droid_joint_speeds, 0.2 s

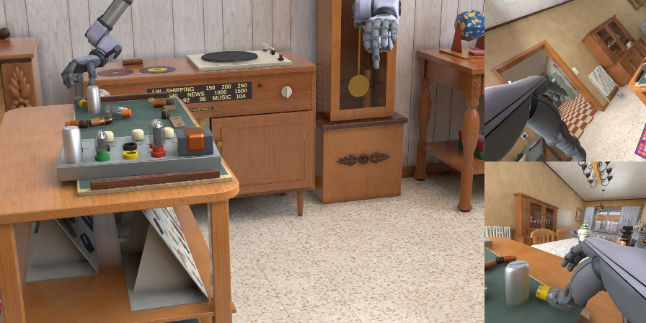R joints -49 65 51 -135 -46 -106, 228 -704 84, 64 17 -75, 65 -64 41, 47, tips 15 16 124, 23 77 125, 5 78 125, -11 40 66, -27 38 60. L joints -17 3 135 0 -45 0, 455 281 250, 59 4 -80, -80 5 -59, 96, tips 15 12 123, 26 -105 124, 5 -106 125, -16 -106 122, -40 -102 103. Torso joints 609. Base. Camera 2341 486 573, -91 -27 -31, -28 96 -2

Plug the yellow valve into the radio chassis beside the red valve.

[0.27, -0.15, -0.16, -0.36, 0.03, 0.14, 0.51, 0.000, 0.000, 0.000, 0.000, 0.000, 0.000, 0.000, 0.000, 0.000, 0.000, 0.000, 0.000, 0.000, 0.000, 0.000, 0.00, 0.01, 0.00, 0.00, 0.00, 0.01, 0.00, 0.000, 0.000, 0.000, 0.000, 0.000, 0.000, 0.000, 0.000, 0.000, 0.000, 0.000, 0.000, 0.000, 0.000, 0.000, 0.000, 0.000, 0.000, 0.00]
